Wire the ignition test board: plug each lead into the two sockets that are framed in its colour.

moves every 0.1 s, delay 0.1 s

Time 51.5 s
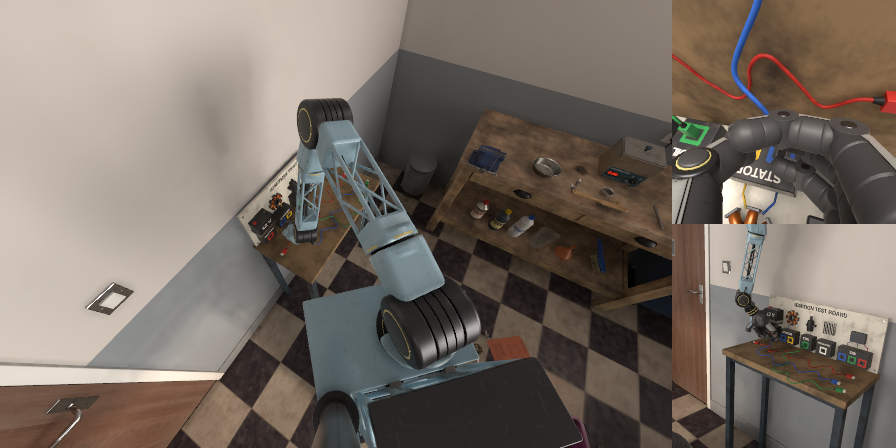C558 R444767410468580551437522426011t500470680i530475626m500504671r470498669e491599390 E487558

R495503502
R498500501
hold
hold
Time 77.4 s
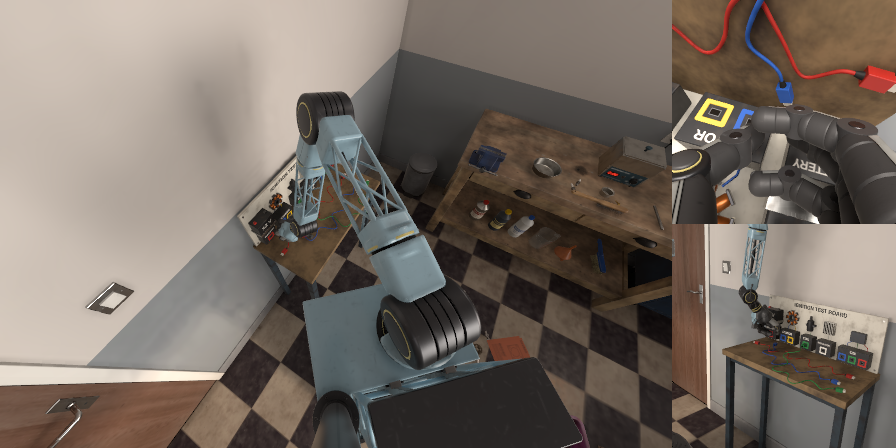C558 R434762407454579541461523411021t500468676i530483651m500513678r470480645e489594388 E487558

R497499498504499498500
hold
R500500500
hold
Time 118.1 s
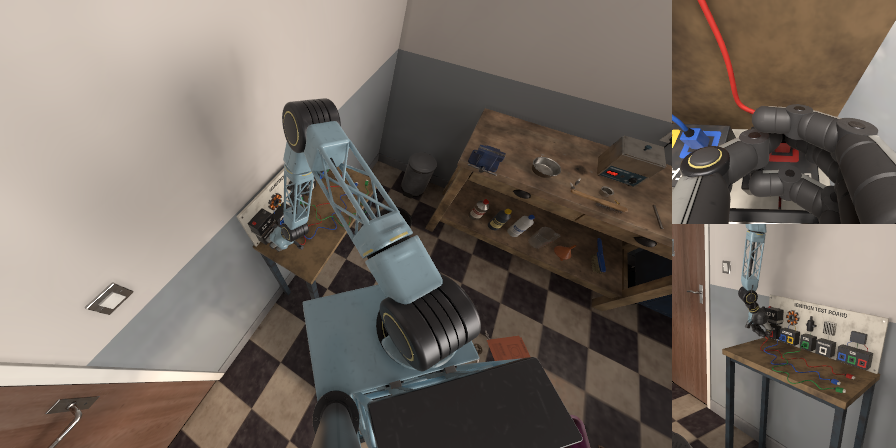C558 R426767396453584528449499414001t500486677i530484652m500511677r470481645e483597385 E487558

Rt500510498m500491496
Rt500509496m500487496
R495501500500500500500
Rt500490500m500503500
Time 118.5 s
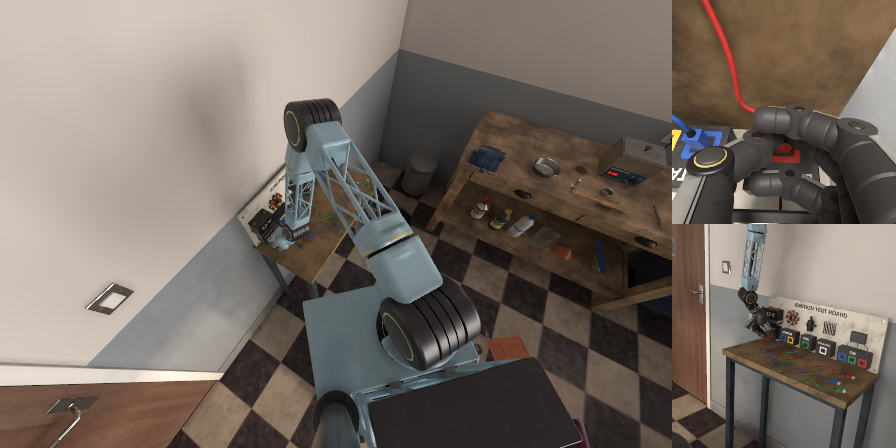C558 R426767397452583528449500414001t500488677i530484652m500512677r470481645e483597386 E487558

R496501501501499501500t500483499m500506499
Rt500486498m500509499
Rt500485498m500506500
Rt500489500m500500501
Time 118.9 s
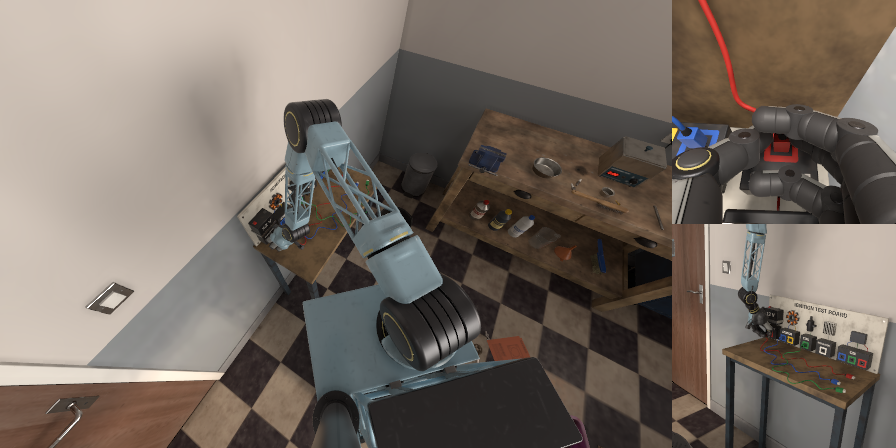C558 R425768397452583528450500414019t500475676i530484652m500517676r470481645e484598385 E487558

R500500500t500496501m500497501
Rt500500501m500496501
Rt500503500
hold
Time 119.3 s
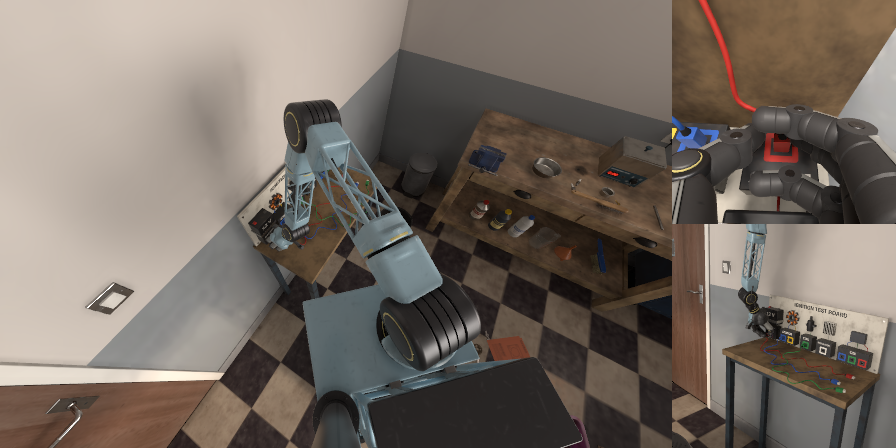C558 R425768397452583528450500414023t500469676i530484652m500516678r470481645e484598386 E487558

Rm500497501
Rm500496501
Rm500495500
Rm500495499
Rm500495497
R502498500m500496496
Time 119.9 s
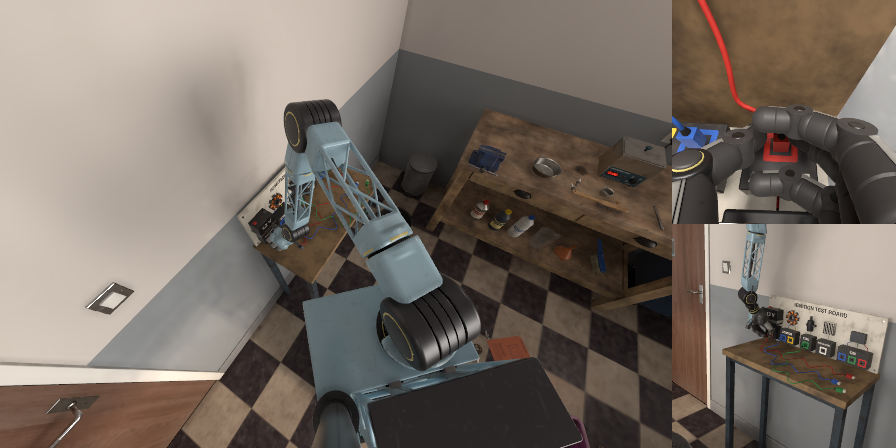C558 R425768397452583528450500414020t500471676i530484652m500514679r470481645e484598386 E487558

R505494498m500498497
R511487495m500499497
R516480491m500502499
R523475488500503500500m500503502e512475499
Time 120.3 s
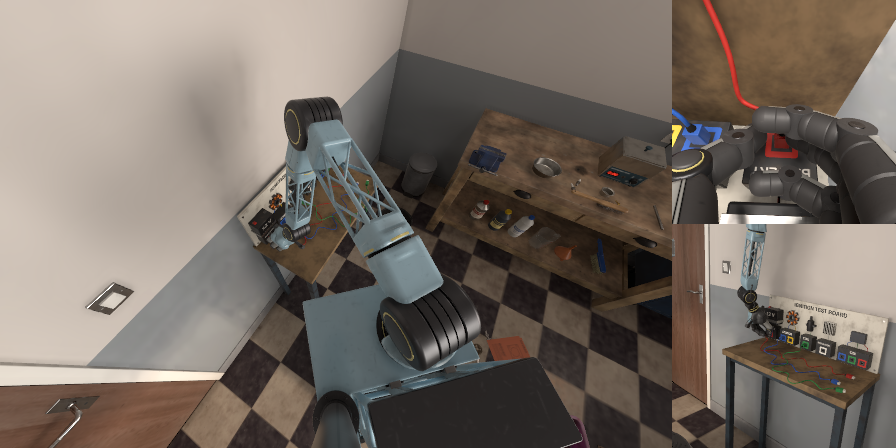C558 R427765396452583528450500414017t500471676i530484652m500512676r470481645e485595385 E487558

R527472488499507500500
R530476492499515500500
R530481497499523500500m500500501
R528489503500531500500e488489490
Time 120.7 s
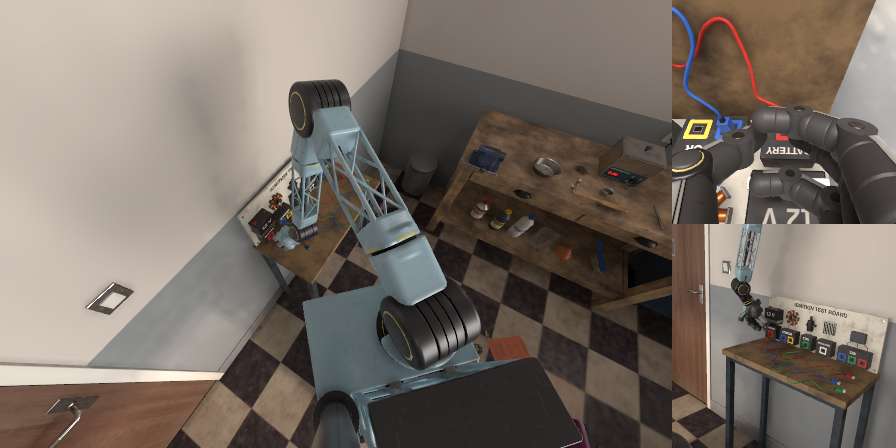C558 R437755392455583532441499419021t500471676i530484652m500515678r470480645e488584384 E487558

R527494508500537500500e483495489
R528497510501540499500e477498487
R527496509502541498500e474497484
R526495506502540498500e474497483
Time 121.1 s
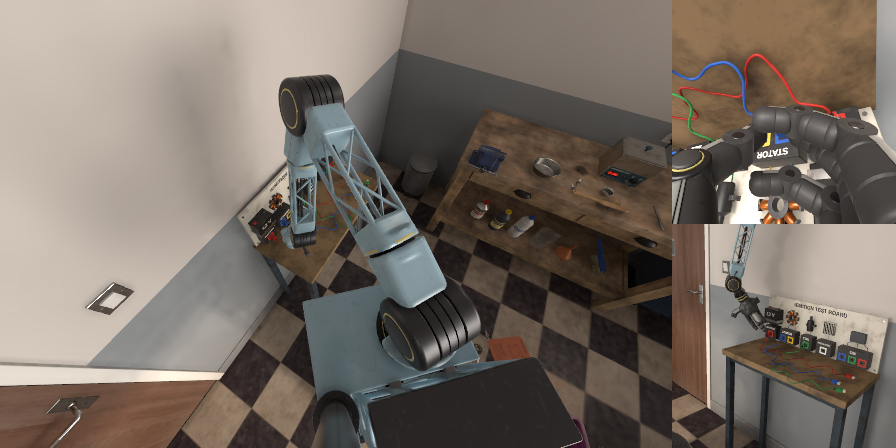C558 R449751395474583549410499456020t500471676i530484652m500515678r470480645e483581380 E487558

R525493504503539498500e477496484
R525492503504539497500e480498486
R525493500504540497500
R525495497505540498500
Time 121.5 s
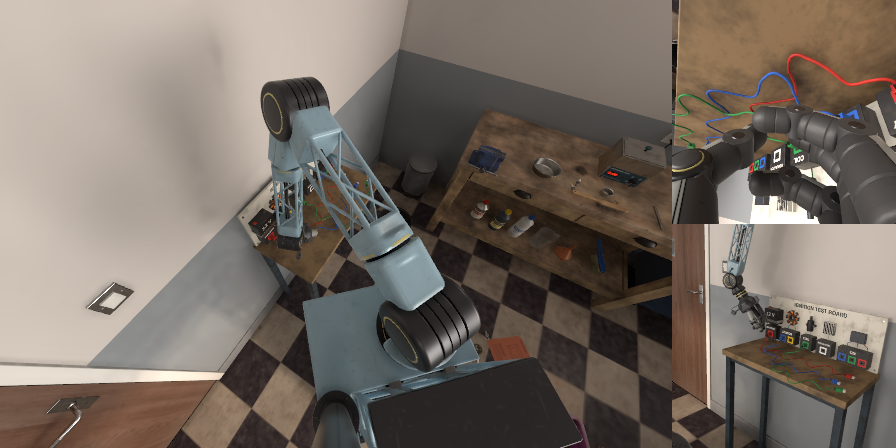C558 R461748397506581558400501509020t500471676i530484652m500515678r470480645e476580375 E487558

R526497495507541498500
R525499493510541499500
R523500491512540500500
R521500491514539502500
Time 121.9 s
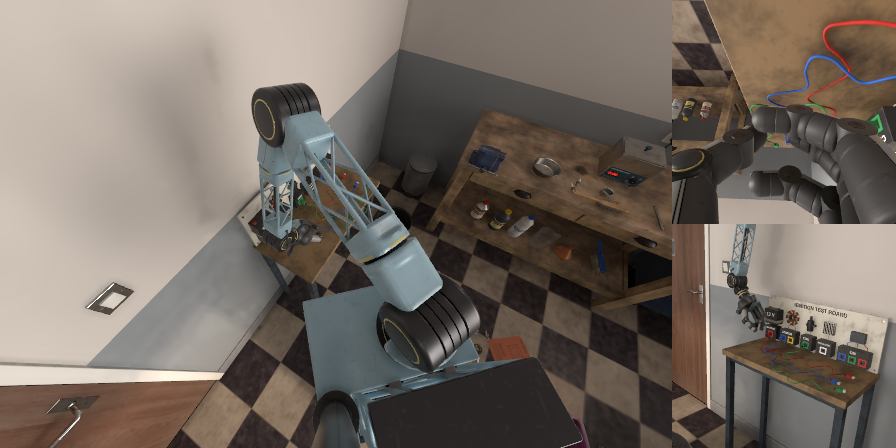C558 R472747396539576553420499560020t500471676i530484652m500515678r470480645e471582373 E487558

R520498491517538504500
R517494493521535507500
R512488495524532509500
R508486498525529512500
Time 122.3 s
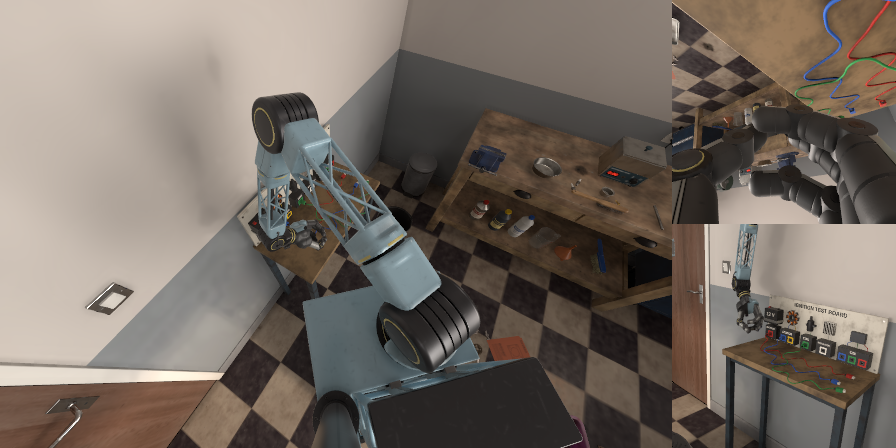C558 R480745392559568543462477589020t500471676i530484652m500515678r470480645e470587374 E487558

R505486501526527515500
R503489503527524517500
R500495504527520519500
R497499505526517521500e496495495
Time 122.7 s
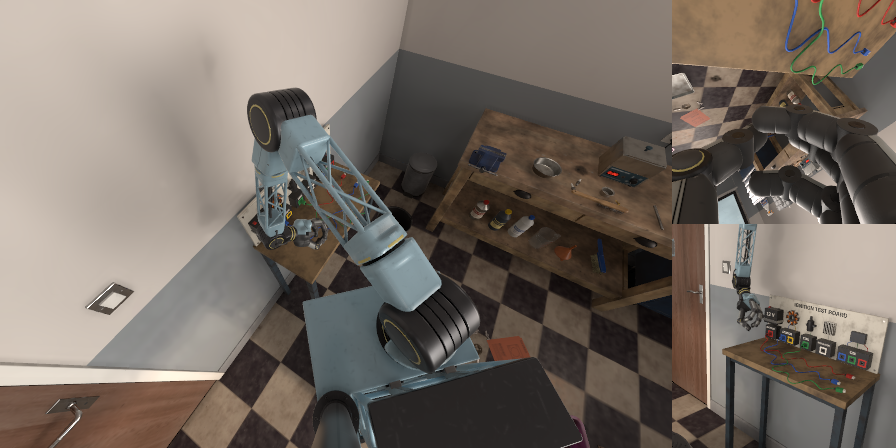C558 R483740392562565543505441581020t500471676i530484652m500515678r470480645e469583371 E487558

R495501507524515522500
R495502508522514523500
R493505507519513524500e509499506
R490506506518512526500e520503516
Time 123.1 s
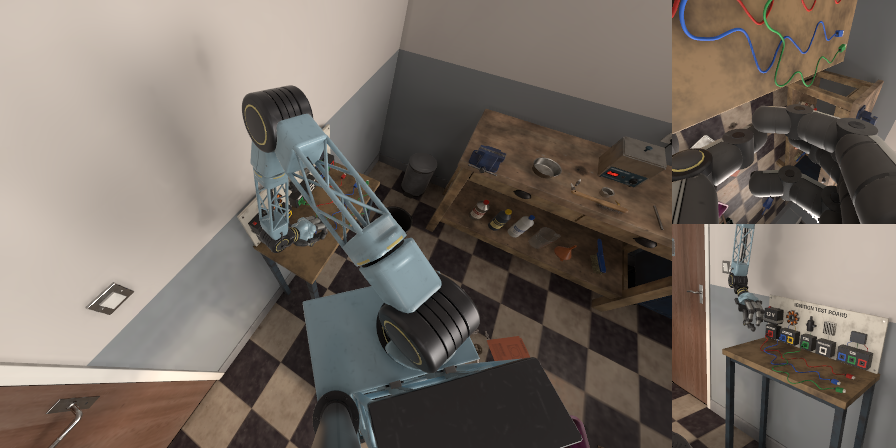C558 R481740395553567553542426552020t500471676i530484652m500515678r470480645e467581370 E487558

R490507506517511528500e521505517
R489508506515511529500e517505514
R487509504513511530500e517507514
R485510504511511532500e523510518
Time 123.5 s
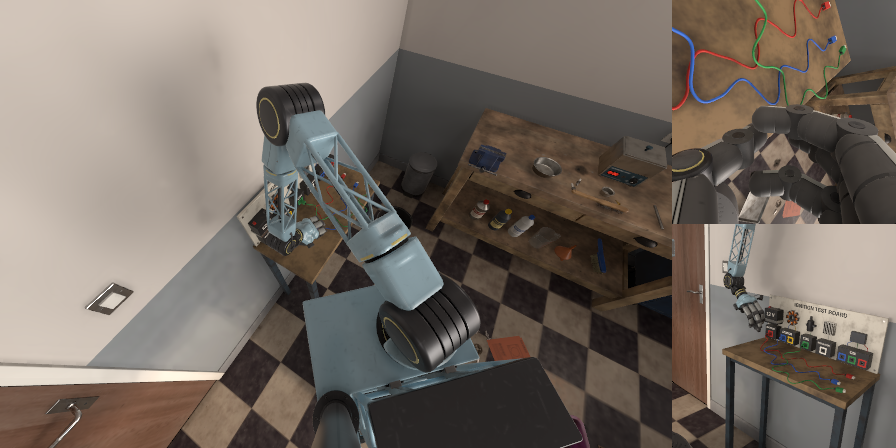C558 R476743398536571561575439526020t500471676i530484652m500515678r470480645e474583375 E487558

R485512504510511534500e528514522
R484512502507512537500e538518527
R482512500504512538500e548522531
R483511499501511536500e550524529
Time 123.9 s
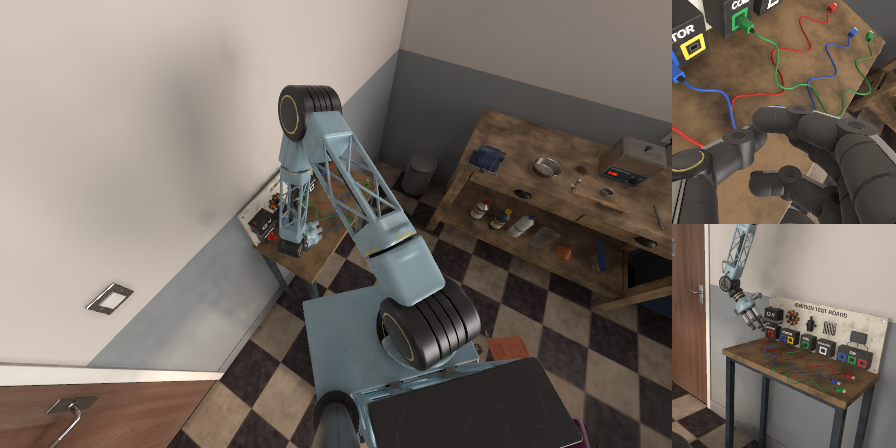C558 R469747399513574566597478505020t500471676i530484652m500515678r470480645e485588384 E487558

R485510499500509532500
R489507498499506524500
R492504498499503516500
R496502500500501509500
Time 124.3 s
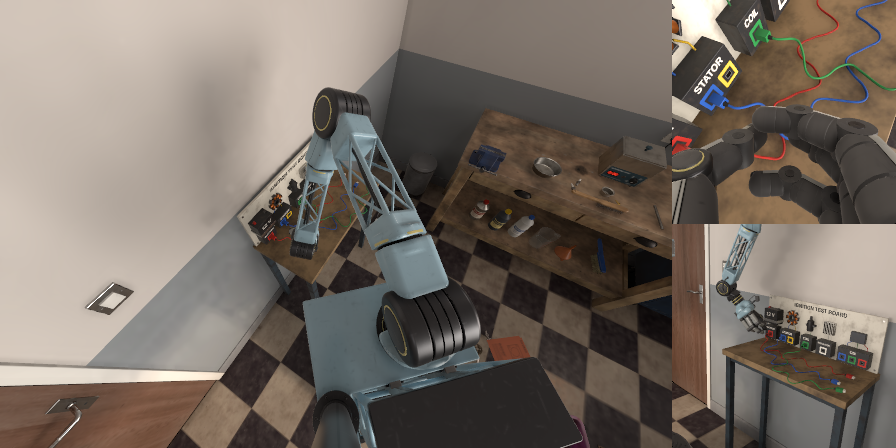C558 R463751398490574566597521491020t500471676i530484652m500515678r470480645e503597394 E487558

hold
hold
hold
B499500497
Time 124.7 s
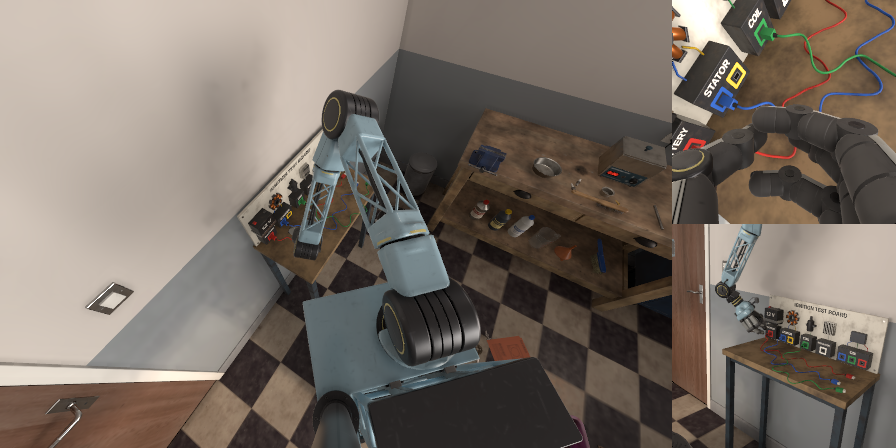C558 R462752398485574566595528490020t500471676i530484652m500515678r470480645e507599395 E487558

B498500490
B496500477
B493500464
R502500501 B490500452
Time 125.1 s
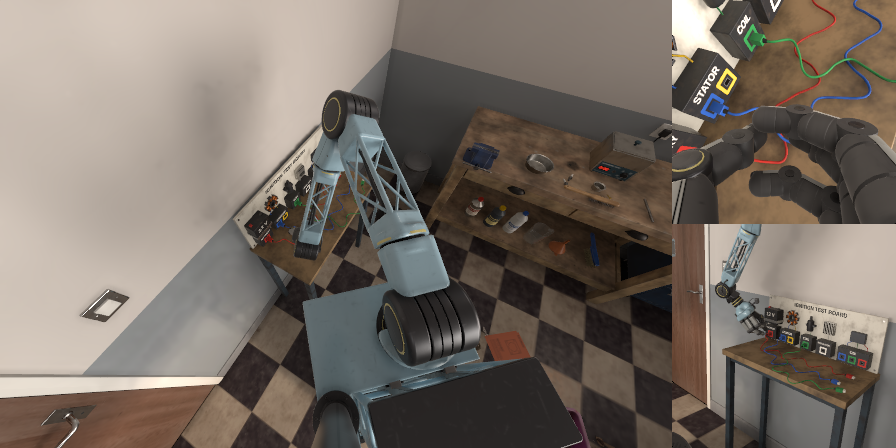C558 R462752398485574566595528490020t500471676i530484652m500515678r470480645e505599395 E487558

B488501443
B487501434
R501499501500501500500 B486501428
B485501425
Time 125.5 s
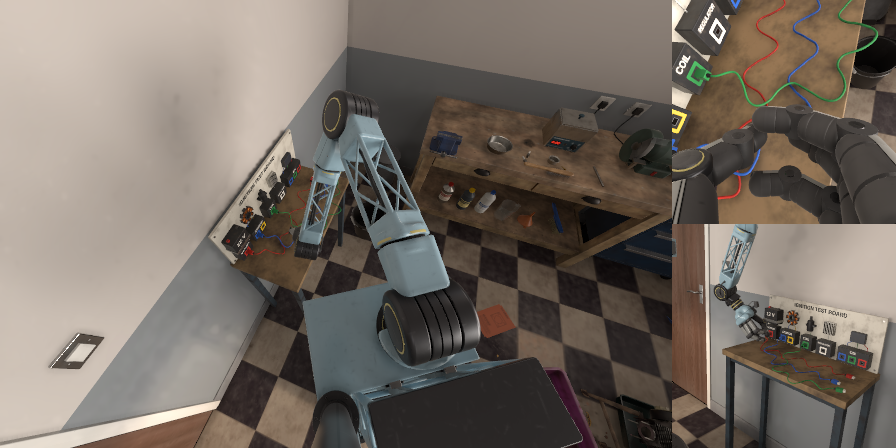C558 R462752399485574566595528490020t500471676i530484652m500515678r470480645e504599395 E487558

B485501424
R501500499 B485501425
B486501429
B487501435
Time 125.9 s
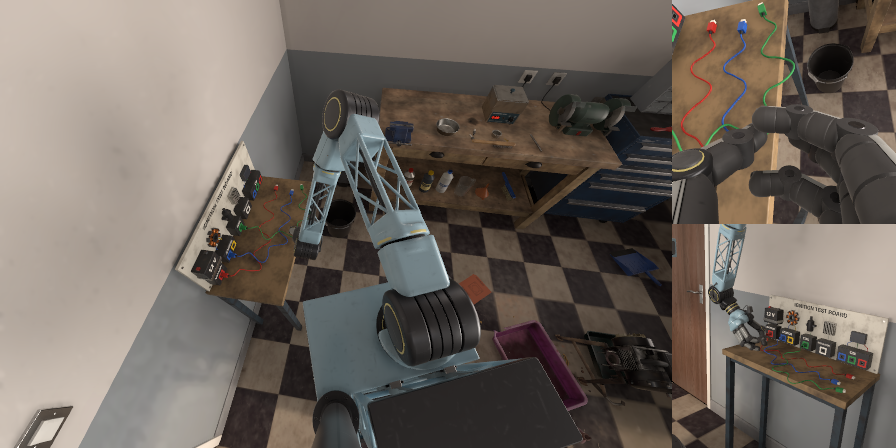C558 R462752399486574566595528489020t500471676i530484652m500515678r470480645e504599395 E487558

B489501443
R499500500 B490501453
B493500465
R499500499 B495500477
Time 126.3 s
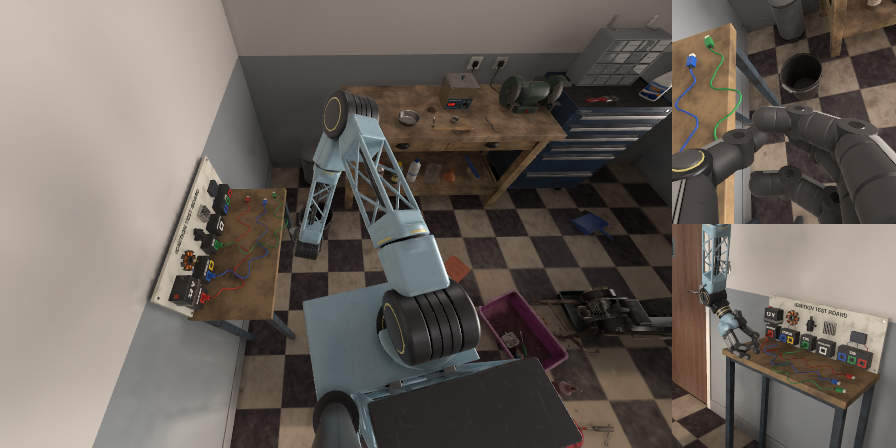C558 R462752399486574566595528489020t500471676i530484652m500515678r470480645e505599395 E487558

R498500499 B499500489
R498500499500499500500 B505500497
B514500501
B525500501
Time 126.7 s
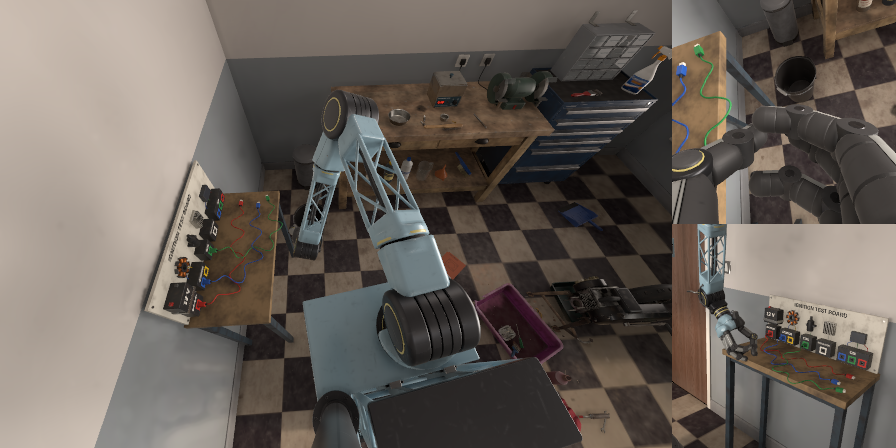C558 R461751399485573566595529490020t500471676i530484652m500515678r470480645e507599396 E487558

B535500500
B545500499
B552500499
B560500500
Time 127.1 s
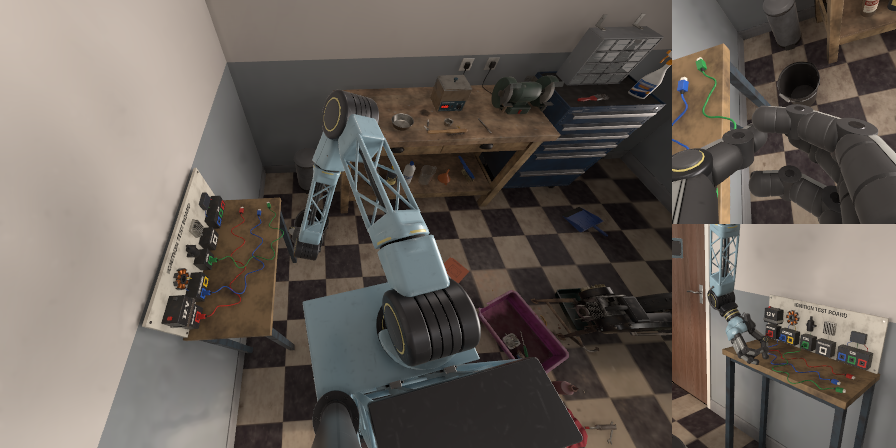C558 R462751399485573566595528490020t500471676i530484652m500515678r470480645e507599393 E487558

B565500500
B570500500
B572500501
B573500501
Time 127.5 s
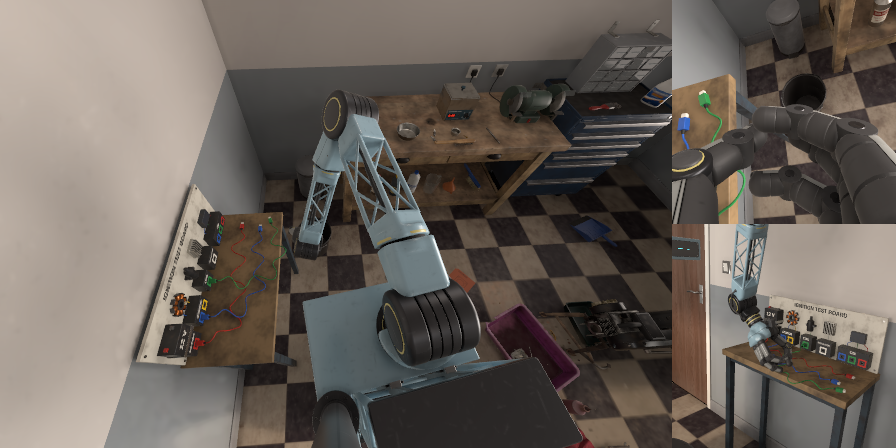C558 R462752398485574566595528490020t500471676i530484652m500515678r470480645e508599392 E487558

B572500501
B571500500
B567500501
B561500500
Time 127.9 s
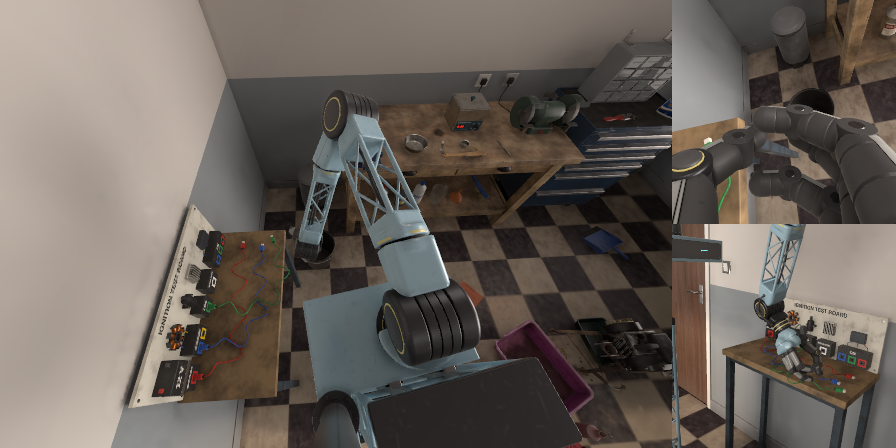C558 R462752398485574566595528490020t500471676i530484652m500515678r470480645e508599392 E487558

B554500500
B546500500
B537500501
B527500500
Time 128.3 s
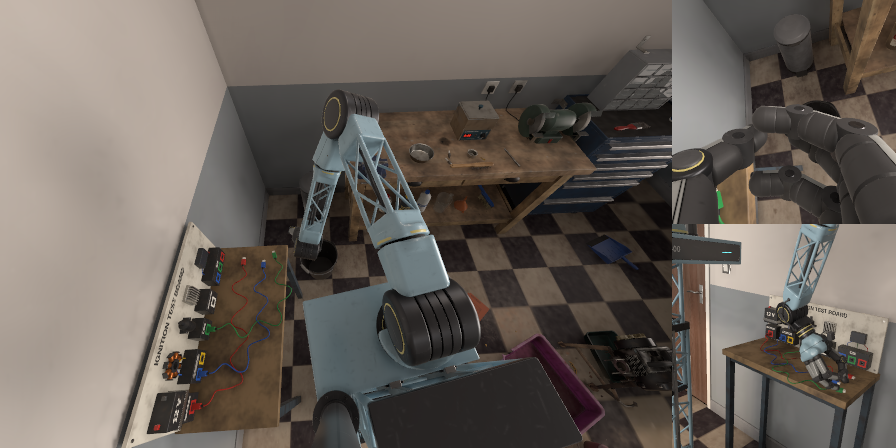C558 R462752398485574566595528490020t500471676i530484652m500515678r470480645e508599393 E487558

B516500500
hold
hold
hold
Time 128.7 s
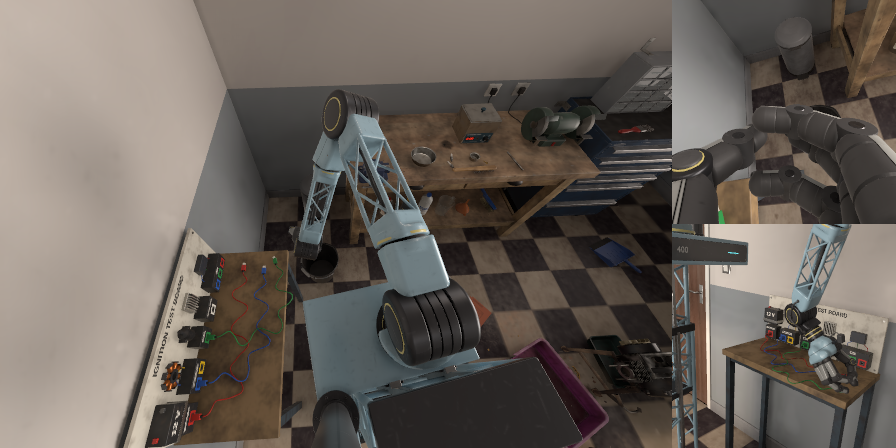C558 R462752398485574566595528490020t500471676i530484652m500515678r470480645e507599395 E487559

hold
hold
hold
hold
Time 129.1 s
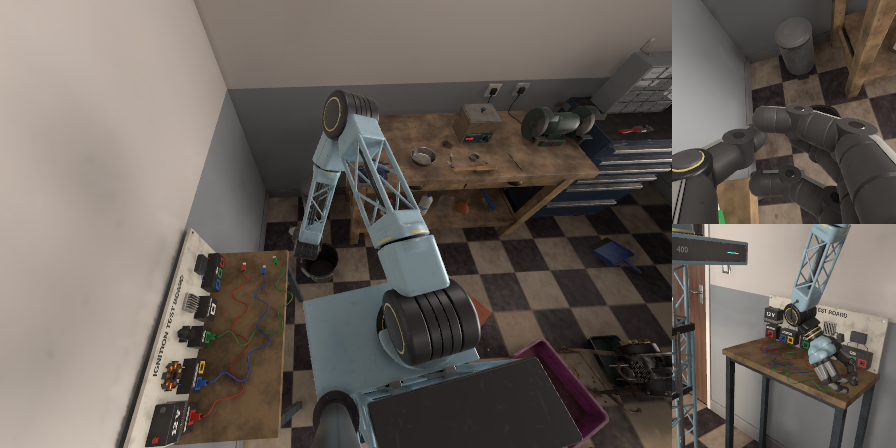C558 R462752398485574566595528490020t500471676i530484652m500515678r470480645e507599395 E487558

E510501
E533504
E566507
E600511
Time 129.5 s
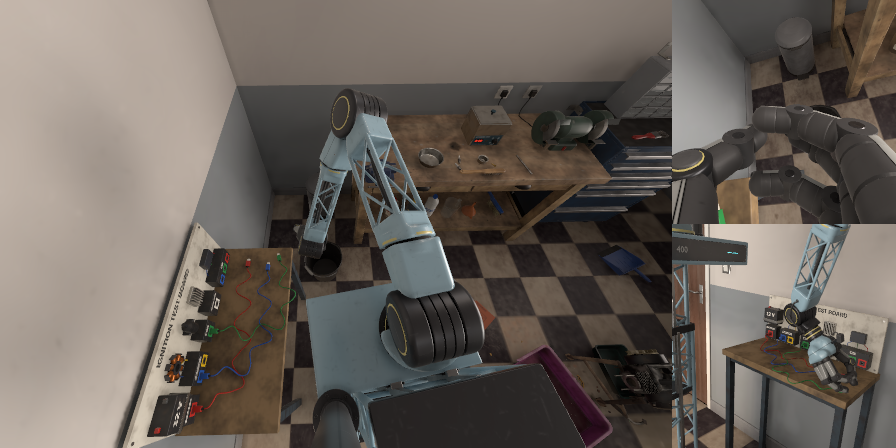C558 R472751400489574567595528484020t500471676i530484652m500515678r470480645e517599395 E491559

E629514
E648516
E655517
E650516
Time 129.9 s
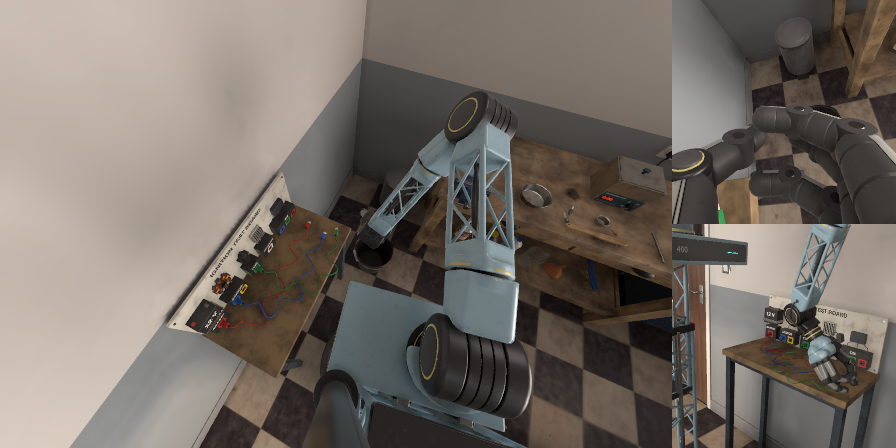C562 R556751394524574563574528439020t500471676i530484652m500515678r470480645e592598366 E520562

E633514
E605511
E569508
hold
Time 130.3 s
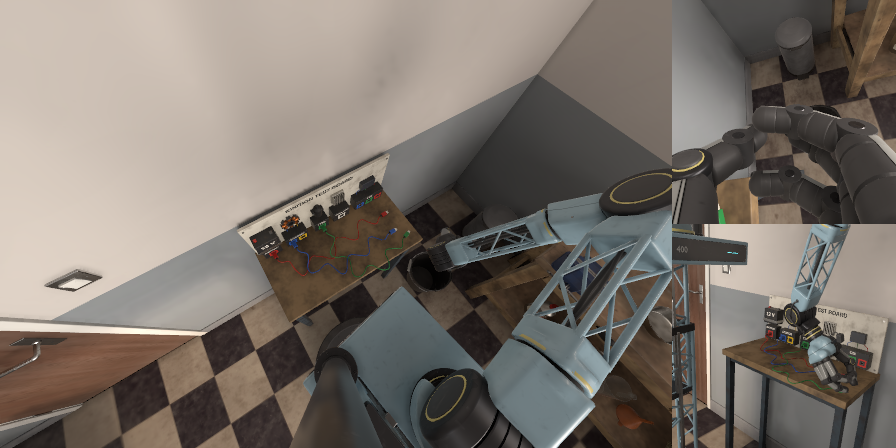C565 R628750343553574542533528410020t500471676i530484652m500515678r470480645e645598301 E551565

hold
hold
hold
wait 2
Rt500495500i500504506m500496500r500498496
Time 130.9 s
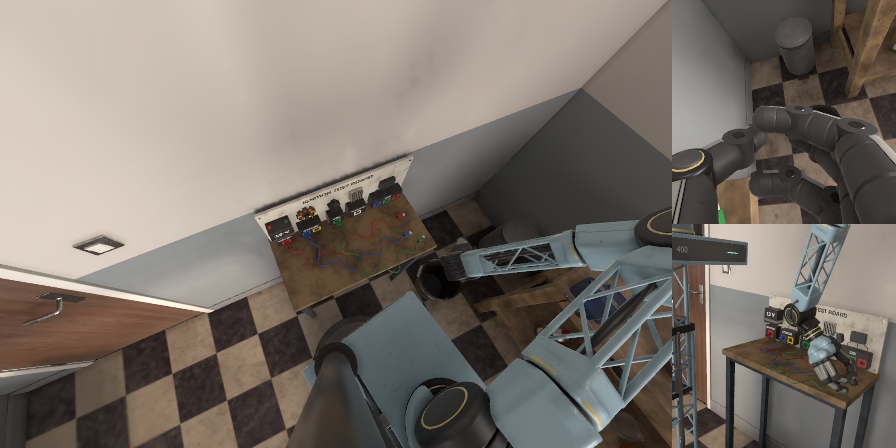C566 R636750332556574538525528407020t500471676i530484652m500515678r470480645e650598289 E556566

Rt500475500i500513511m500485493r500493489
Rt500475500r500493489
Ri500511509r500495490
Ri500507507m500493494r500498492
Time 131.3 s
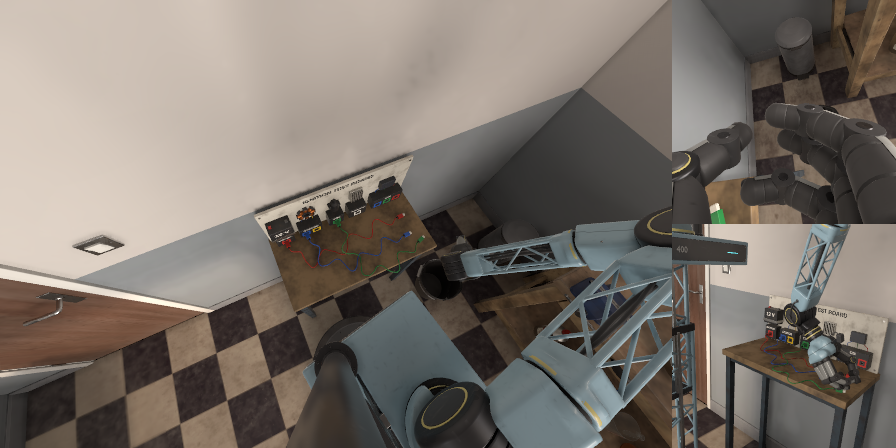C566 R636750332556574538525528407027t500452677i530494662m500502672r470474635e650598289 E556566

Rr500500493
Ri500505505r500500493
Ri500505505r500500494
Ri500505505r500501494
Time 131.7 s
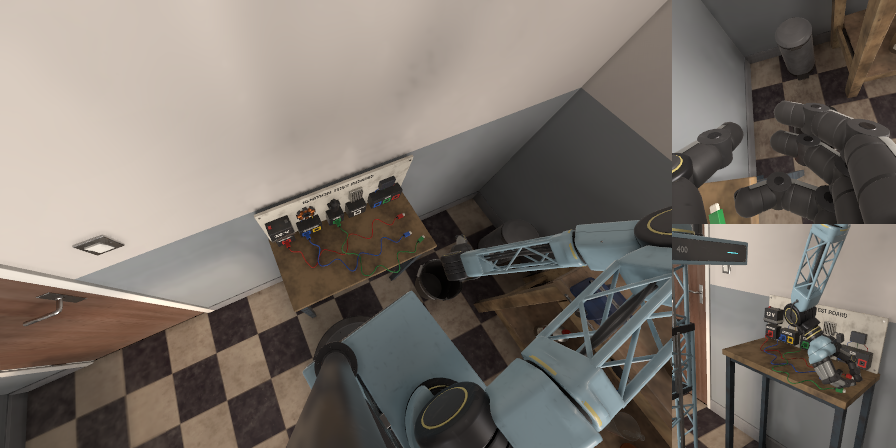C566 R636750332556574538525528407028t500446676i530501669m500497668r470474626e650598289 E556566

Ri500504505r500501494
Ri500504505
Ri500505505
R499500500i500505504r500500499
R495500503500499500500i500503502
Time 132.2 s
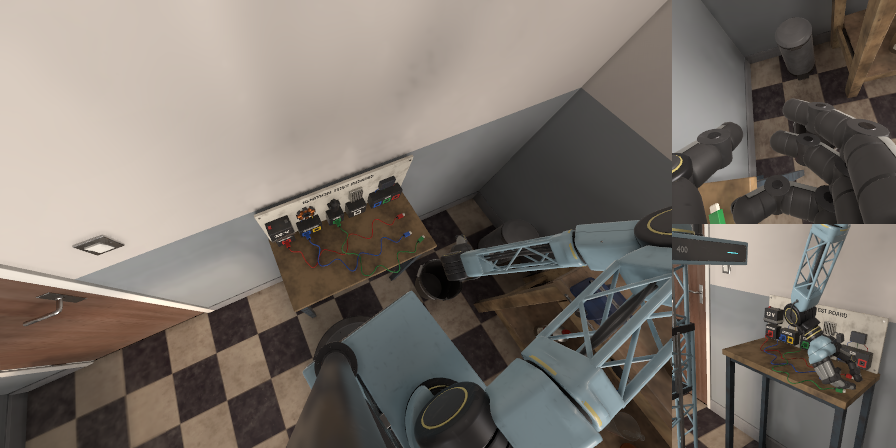C566 R636750332556574538525528407028t500446676i530508677m500497668r470475620e650598289 E556566

R488501508500497500500
R476503516500495500500
R465504523500493500500
R456505530500492500500
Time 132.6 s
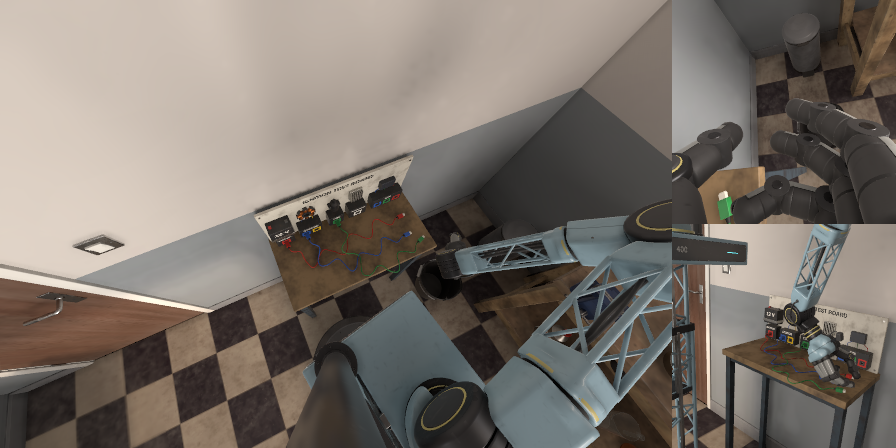C566 R629751337554574540529528409028t500446676i530510678m500497668r470475619e648599292 E556566

R450505534500490500500
R447506534500490500500
R447505535500489500500
R447506535500489500500e467509531
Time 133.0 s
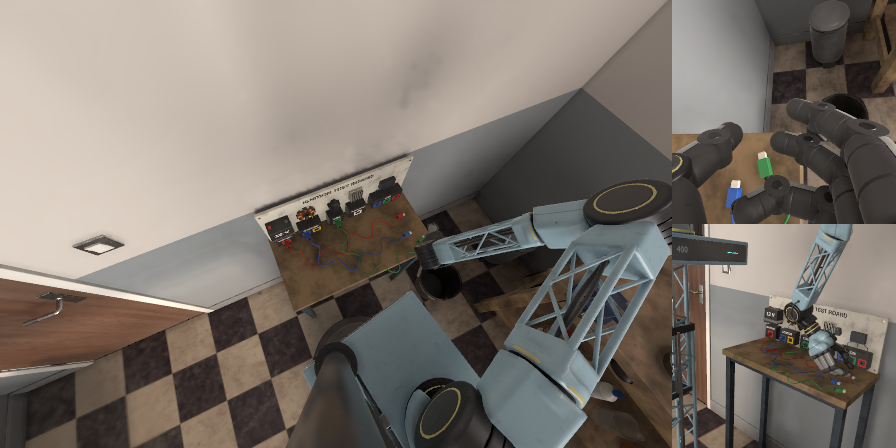C566 R609753350549574547541528413028t500446676i530510678m500497668r470475619e638604304 E556566

R447506535500489500500
R449507534500490500500
R453510531500491500500
R459515527500493501500
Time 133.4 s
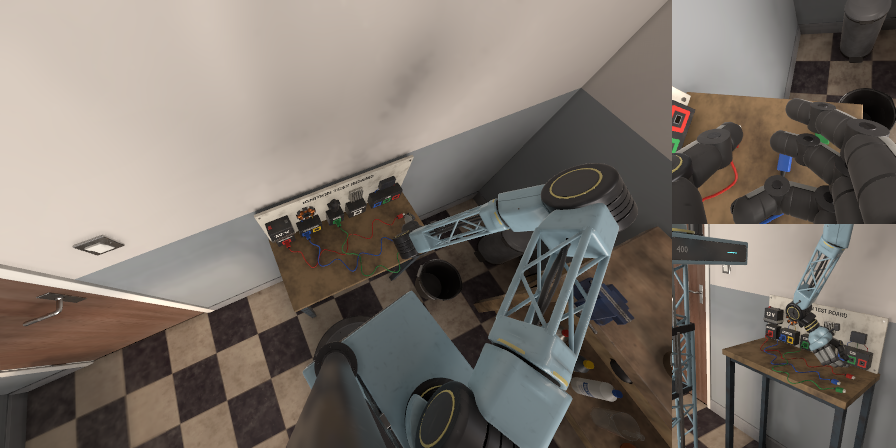C566 R588756364542574553554528420028t500446676i530510678m500497668r470475619e624608315 E556566

R464519524501494501500
R471521519
R478520514500497500500
R485516509
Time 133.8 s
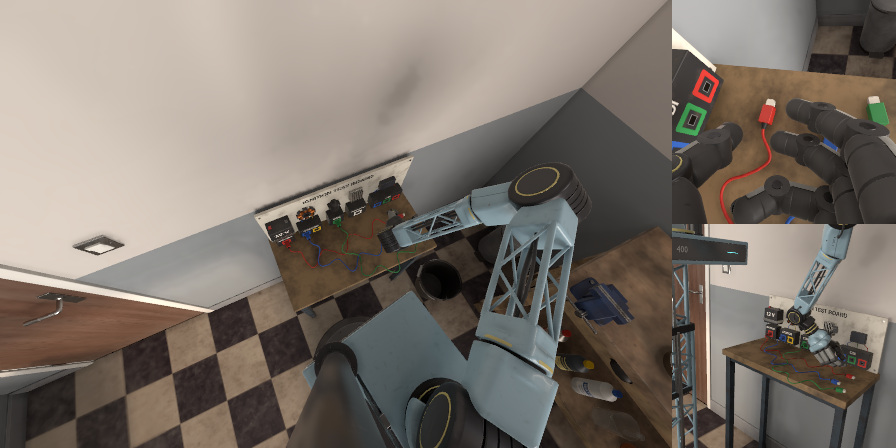C566 R574764373538574556559528424028t500446676i530510678m500497668r470475619e614617323 E556566

R491510505
R496505502
hold
hold
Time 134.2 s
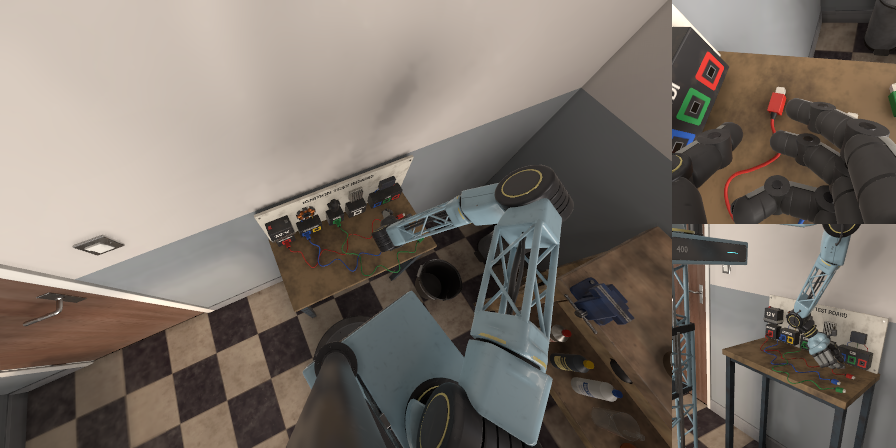C566 R570768376537574557560528425028t500446676i530510678m500497668r470475619e610622325 E556566

hold
hold
hold
R501499500
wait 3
R503501503
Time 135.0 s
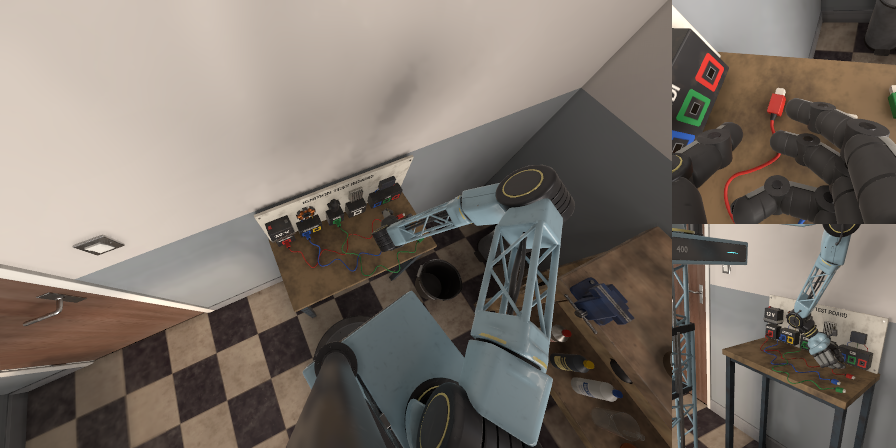C566 R570768376537574557560528425028t500446676i530510678m500497668r470475619e610622325 E556566

R507503506
R514506511
R518509515
R517512515
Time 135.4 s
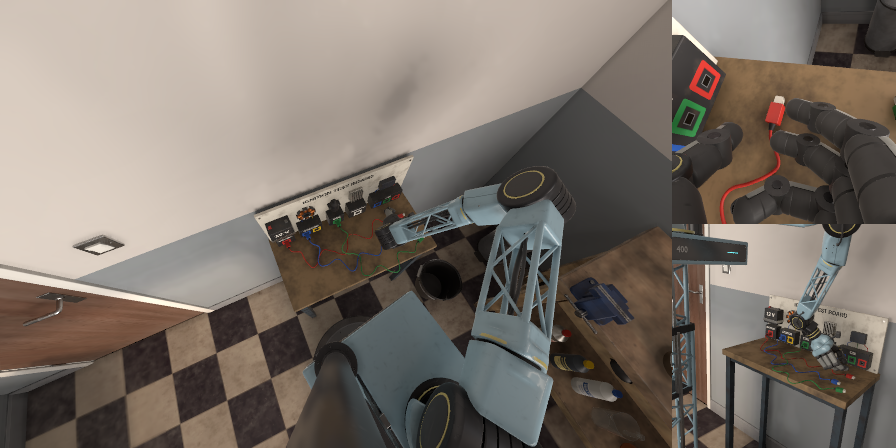C566 R574769379537574557560528425028t500446676i530510678m500497668r470475619e611622324 E556566

R514514512
R508515506501500500500
R504514502
R501510500
